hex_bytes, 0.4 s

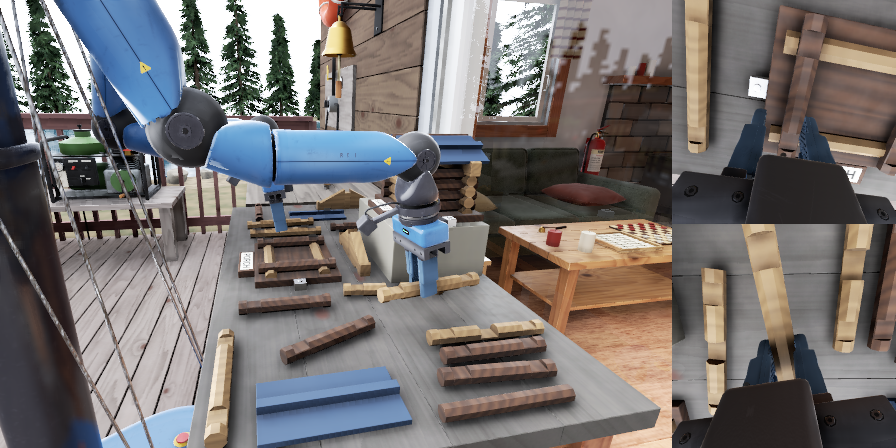R 156 297 580, 16 99 5, 37 -1 -93, 22. L -133 289 882, 15 99 3, 20 0 -98, 36. Base. Camera 362, 1 31 95, 100 -2 0

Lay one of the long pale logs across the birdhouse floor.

43159C6958B57C633FFF98196777EE7FF7698029D9800800800
